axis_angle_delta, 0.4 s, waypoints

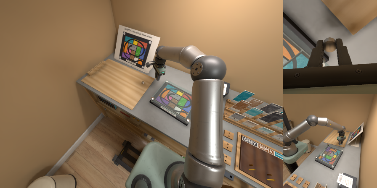R 553 386 83, 0 0 -100, 63 77 0, 23. Base. Camera -6 188 690, 49 30 -82, 53 -85 0

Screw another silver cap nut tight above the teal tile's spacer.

position: 2.9 -4.7 0.0; rotation: 0.00 0.00 1.00 46.3; gripper: 0.0
